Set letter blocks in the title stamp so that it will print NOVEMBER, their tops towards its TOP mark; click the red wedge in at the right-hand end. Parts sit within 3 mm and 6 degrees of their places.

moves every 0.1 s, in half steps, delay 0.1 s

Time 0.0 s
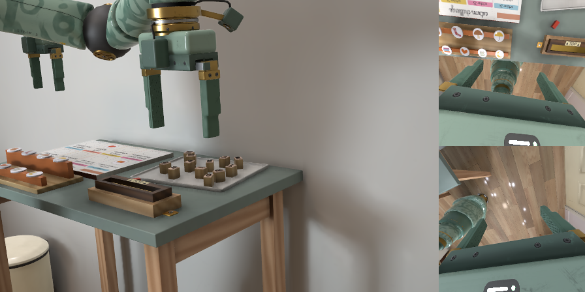C514 R482541425500600500566500425110e448507486 L393538566500600500566501425110e346477619

hold
B501499498
B504496491
R500500500 B509492482
L503500497 B513489473
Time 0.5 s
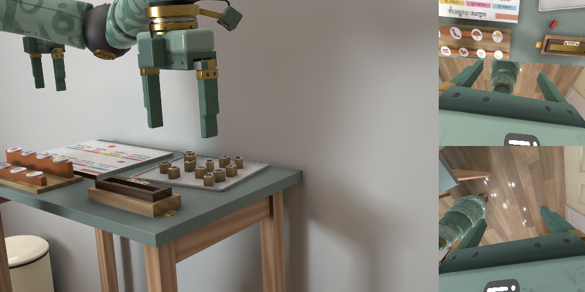C514 R482541422500600500565500424110e449507484 L396538565500600500565500424110e348477619

B516485466
B519482459
B522479453
B524478449
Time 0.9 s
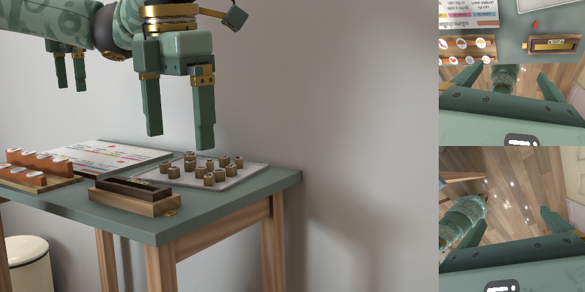C514 R482541405500600500556500417110e456507472 L412538557500600500556500417110e368477616

B525476446
B526475444
B525476445
B524477447
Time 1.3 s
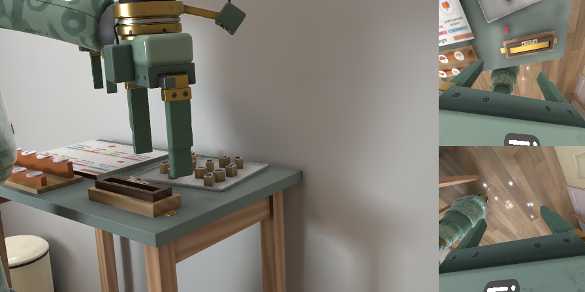C514 R479541380500600500542500409110e463507451 L435538541500600501542501409110e400477607

B523478450
R497498500 B522480454
B519482459
B516486467
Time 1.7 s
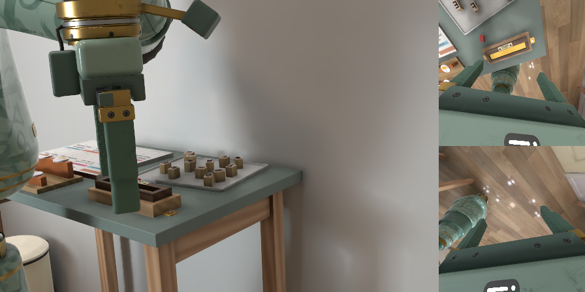C514 R472541358500600500528501404110e467507430 L452538524500600501528501404110e429477594

B512489475
L496498504 B508493483
hold
hold
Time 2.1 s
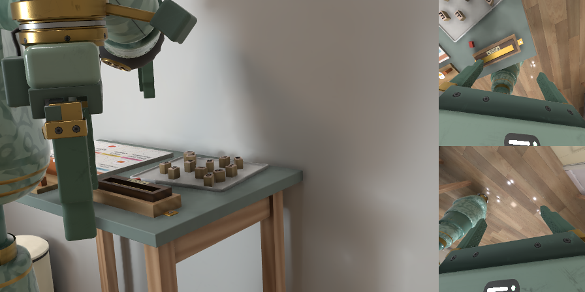C514 R468541349500600501521501402110e468507419 L459538515500600501521501402110e443477585

hold
hold
hold
L509508522500508500460
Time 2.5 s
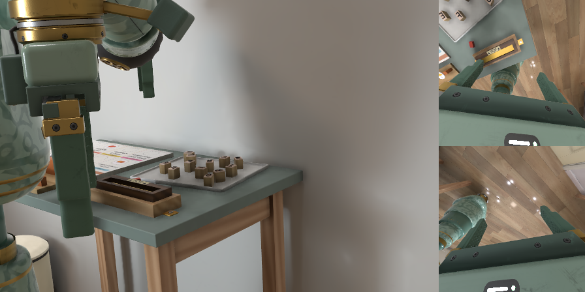C514 R467541349500600500521500402110e468507419 L459538516500600501522501402110e443477585

L517516549499520499460
L525524575497552500460
L530528586500582500460
L531530588501598499466e460564560
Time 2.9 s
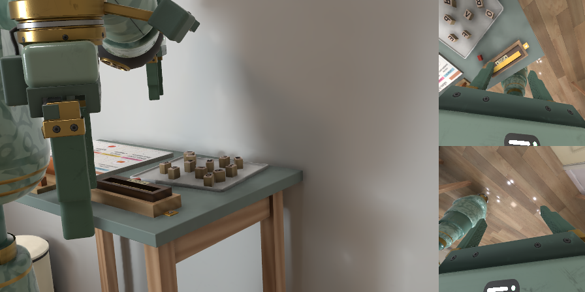C514 R467541349500600500521500402110e468507419 L463542528500600499494499400054e439482593

L531530585501604499500e461564549
L530530584501606499500e460558542
L528528582501606499500e460550536
L528530582501606499500e462548529
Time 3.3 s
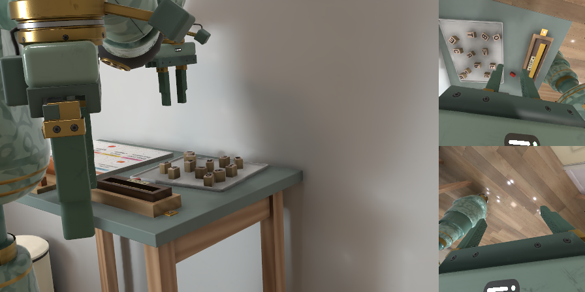C514 R467541349500600500521501402110e468507419 L470548546500600499425499433035e431496605

L530532581501604499500e463548522
L529536579501606499500
L527540578501606499500
L527546575501608499500
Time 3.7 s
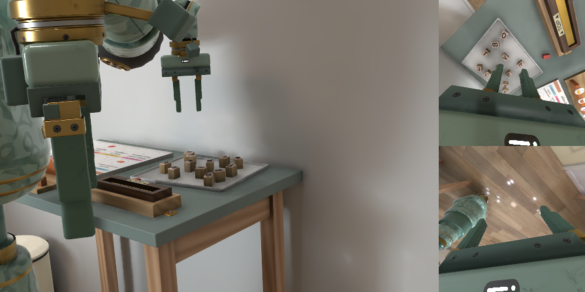C514 R467541349500600500521500402110e468507419 L476556563499600500400499506035e423506610

L526552571500608497500
L524560562500606497500
L520568555500606497500
L516576542501604499500
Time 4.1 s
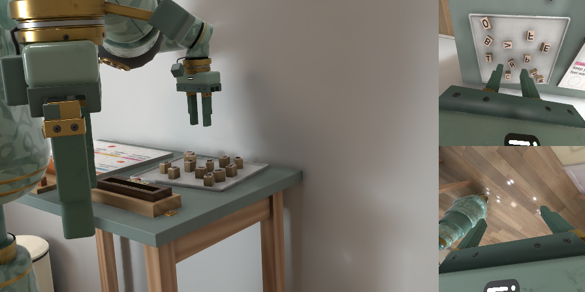C514 R467541349500600500521500402110e468507419 L482568579499600500435500576035e417515610

L513578529501600499500
L508568515500586497500
L504548504500562497500
L501526499500534497500
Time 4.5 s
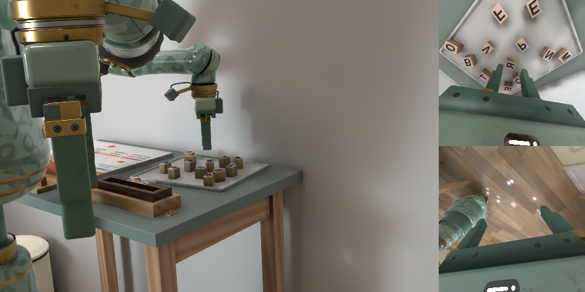C514 R468541349500600500521500402110e468507419 L484583585499600500497500600035e415523607

hold
hold
L500498500
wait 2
L501512499
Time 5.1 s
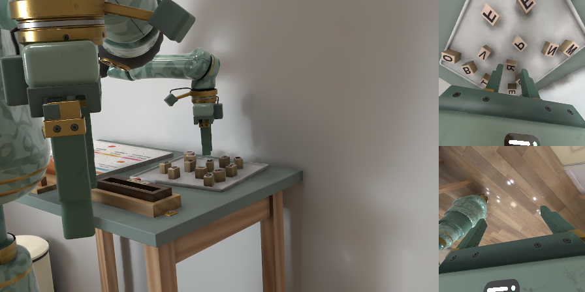C514 R467541349500600500521500402110e468507419 L484585585500600500506500600035e415525606

L504526499499502501500
L503532497
L501528499
L499522499
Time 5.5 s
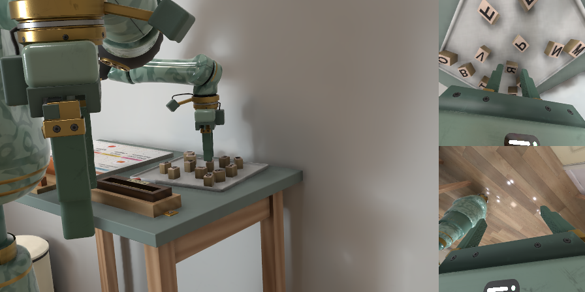C514 R467541349500600500521500402110e468507419 L485590584499600500507500600035e416527603

L497514500
L500506500
hold
hold
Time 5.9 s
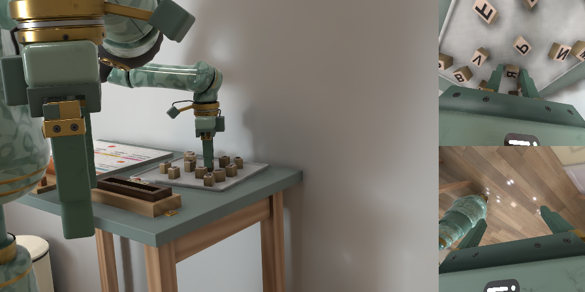C514 R467541349500600500521500402110e468507419 L485594584500600500507500600035e416528602

L497498500501500499465
hold
hold
hold
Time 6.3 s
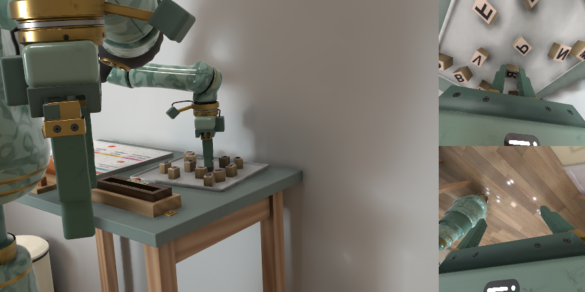C514 R467541349500600500521500402110e468507419 L485593584500600500507500600024e415528603

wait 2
L500474500
L497446497500494500500
L481426485499472501500
L459420467499446501500
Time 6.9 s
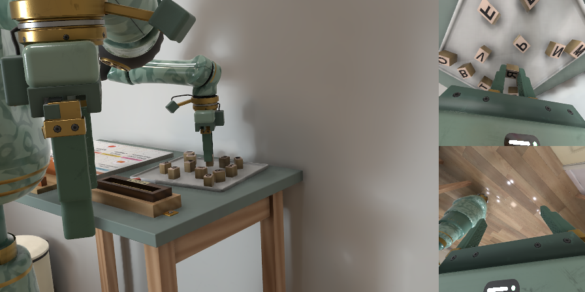C514 R468541349500600500521500402110e468507419 L485588584501600500505500600024e415526605

L444438453499422501500
L433466444499404501500
L428484441499396501500
L428494441497394503500
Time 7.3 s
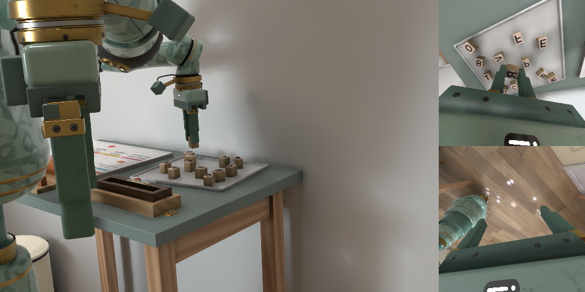C514 R467541349500600500521500402110e468507419 L474575575501600500452500588024e411522612

L428498441497394503500e487502506
L425500438500394503500e491504502
L427500440500394503500e497502500
L428500438499394501500e501502499
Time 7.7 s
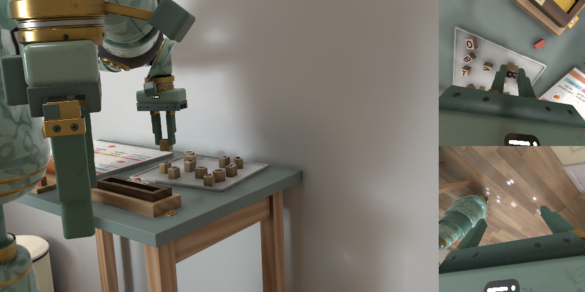C514 R467541349500600500521500402110e468507419 L458574562501600501404501529024e407521614

L428500438497394503500e506506495
L427500440497398503500
L423506435499406501500
L424514437499422501500
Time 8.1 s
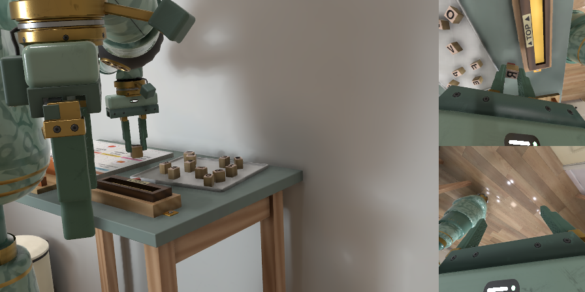C514 R467541349500600500522500402110e468507419 L443574550501600500412501453024e408522613

L446526455499454501500
L471534477499484501500
L489524491
hold
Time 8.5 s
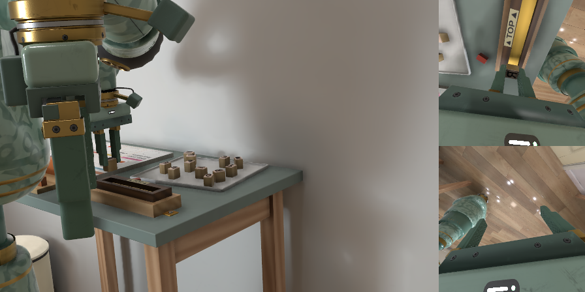C514 R467541349500600500521500402110e468507419 L431580540500600501435501424024e409527609

L499500499
hold
hold
L499506501
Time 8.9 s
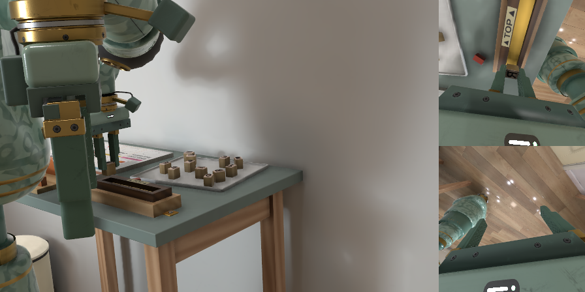C514 R467541349500600500521500402110e468507419 L430581540500600500435500424024e409528608

L499512501
L497510503
L499508501
L499508501
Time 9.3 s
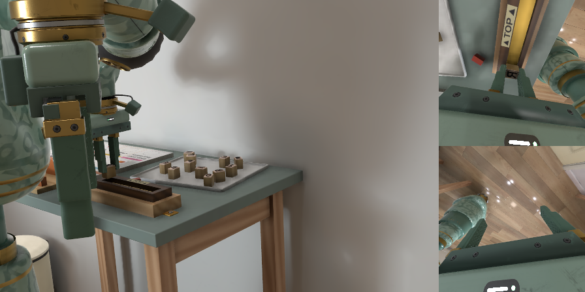C514 R467541349500600500521500402110e468507419 L430583540500600500435500424024e408529608

L497512500
L497516500
L499516501
L499510501
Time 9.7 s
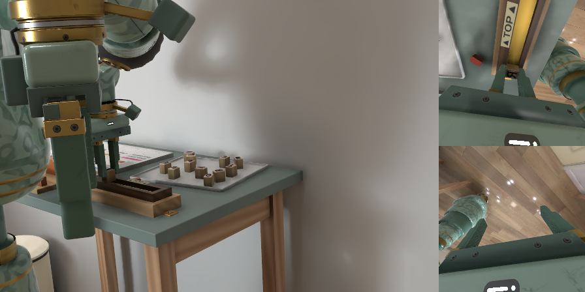C514 R467541349500600500521500402110e468507419 L430586540500600500435500424024e406530608

hold
hold
L500500500500500500511
hold
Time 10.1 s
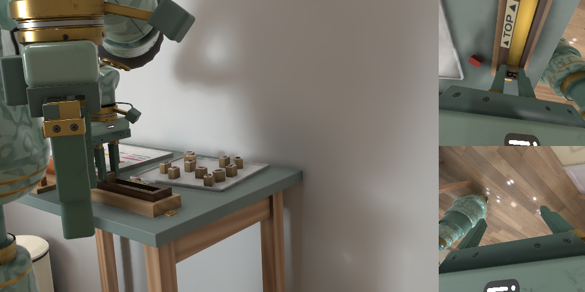C514 R467541349500600500521500402110e468507419 L430587540500600500435500424024e406531608

hold
hold
L500496500
L499478501e503494503
L505460509e507484510
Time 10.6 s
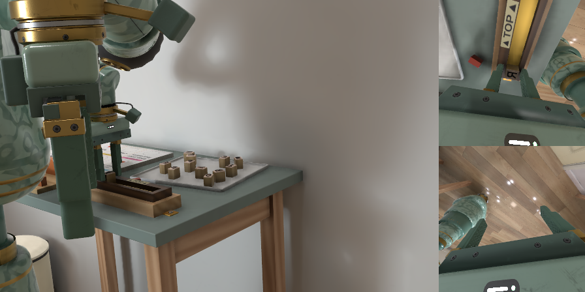C514 R467541349500600500521500402110e468507419 L430587540500600500435500424035e406531608

L525462542
L544474576
L559486598
L564496607500498500500
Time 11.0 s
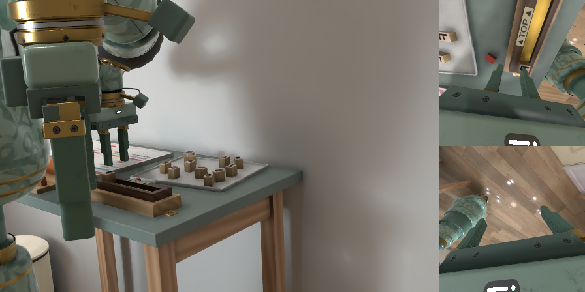C514 R467541349500600500521501402110e468507419 L435579549500600500435500424035e404525614

L565500608
L564502604
L559510595501498499500
L550518585
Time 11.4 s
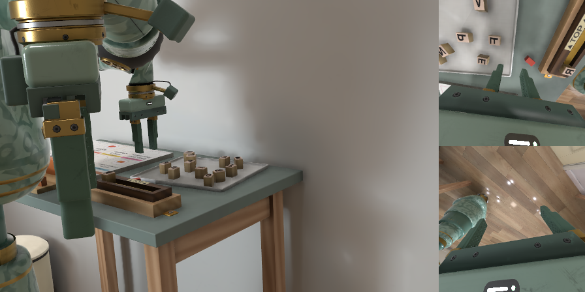C514 R467541349500600500521500402110e468507419 L449579571500600499436499423035e398517622

L533528557
L516530529
L505520509
hold
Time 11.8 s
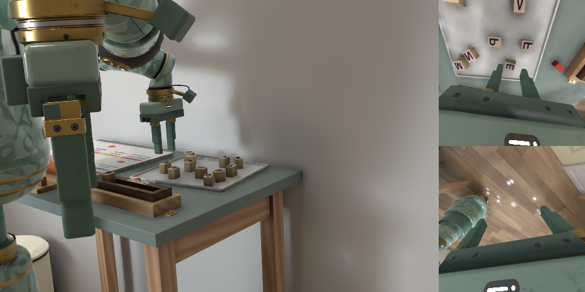C514 R467541349500600500521500402110e468507419 L457584584500600499437500423035e397517622

hold
hold
L499500501
L499502501
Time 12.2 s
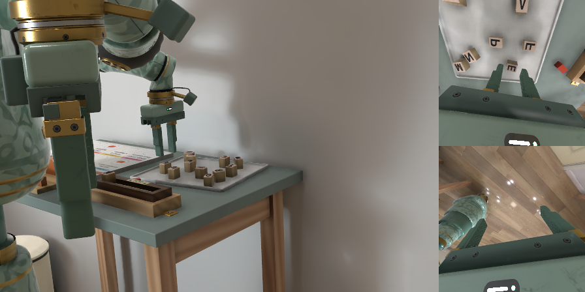C514 R467541349500600500521500402110e468507419 L458585585500600500437500423035e397518622

L496514501501498501500
L493528501
L494532503500500500500
L497530500
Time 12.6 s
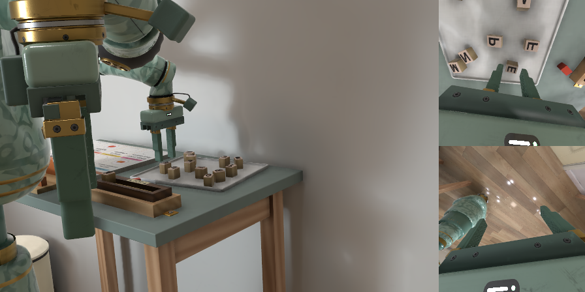C514 R467541349500600500521500402110e468507419 L457589585500600500437500422035e396519621

L499524499
L499516499
hold
L500502500
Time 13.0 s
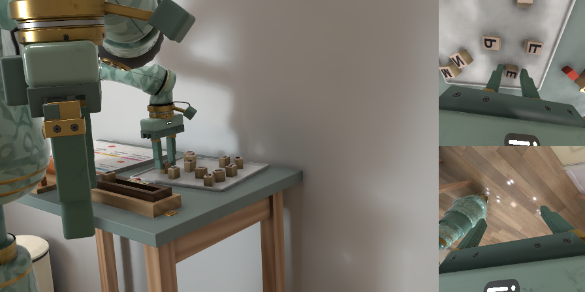C514 R467541349500600500521500402110e468507419 L456594585500600500437500422035e396521620

L500500500
L500500500500500500465
hold
hold
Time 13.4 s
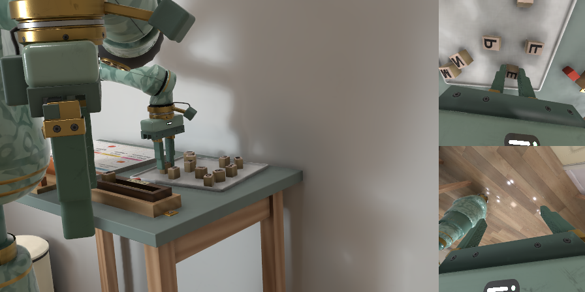C514 R467541349500600500521500402110e468507419 L457594585500600500437500422024e396522620

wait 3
L499478501
L497454497
L492430485
L485418465
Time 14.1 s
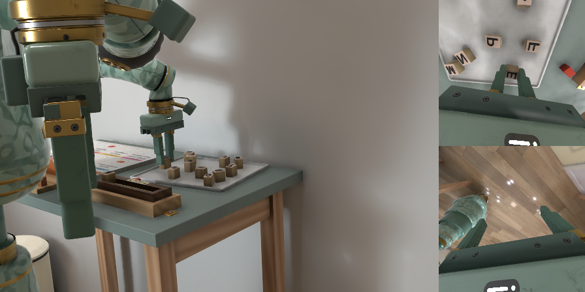C514 R467541349500600500521500402110e468507419 L456589585500600500437500422024e396519621

L471434435500502500500
L458458406
L450478391499502501500
L449492390
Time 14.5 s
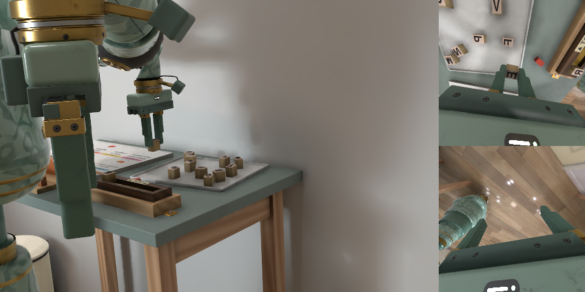C514 R467541349500600500521500402110e468507419 L450576572501600501436501423024e399516622

L450498388499502501500
L452500390e549536447
L454512401499502501500
L460524417
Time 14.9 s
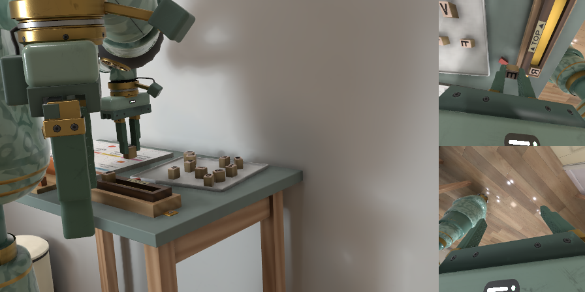C514 R467541349500600500521500402110e468507419 L440575548500600500436500424024e409522613

L477532451
L491536481
L497524497
hold
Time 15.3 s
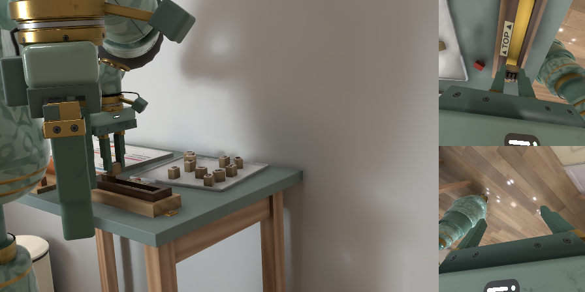C514 R467541349500600500521500402110e468507419 L434582536500600500435500424024e412529605

hold
hold
hold
L500502503
L498506504
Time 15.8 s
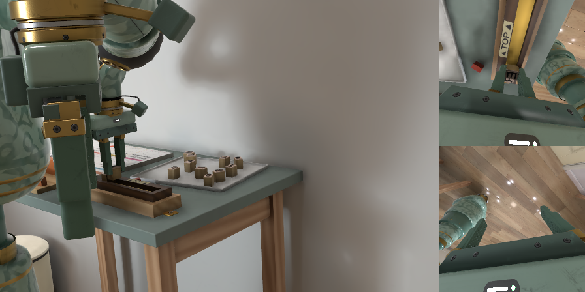C514 R467541349500600500521500402110e468507419 L434583536500600500435500424024e412529604

L497510503
L497514503
L499516501
L499516501
